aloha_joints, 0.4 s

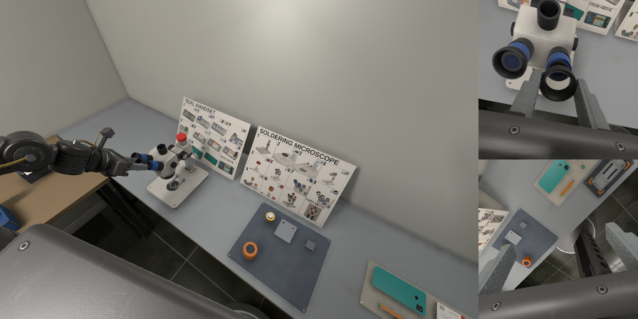R joints 159 52 -137 121 -83 38 -166, 390 -409 1369, 0 0 -100, -77 -64 0, 110. L joints 94 98 -119 120 -27 -14 -93, 428 515 1096, 63 -15 -76, -23 -97 1, 40. Torso joints 932. Base. Head 20 48. Camera 124 27 1626, 63 23 -74, 34 -94 0
[1.647, 1.713, -2.076, 2.098, -0.469, -0.236, -1.628, 0.37, 2.768, 0.900, -2.399, 2.104, -1.447, 0.660, -2.893, 1.00, 0.932, 0.000, 0.000, 0.000, 0.352, 0.839]

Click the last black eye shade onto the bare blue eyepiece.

[1.645, 1.708, -2.078, 2.097, -0.466, -0.239, -1.626, 0.01, 2.768, 0.899, -2.398, 2.104, -1.446, 0.660, -2.893, 1.00, 0.932, 0.000, 0.000, 0.000, 0.352, 0.839]
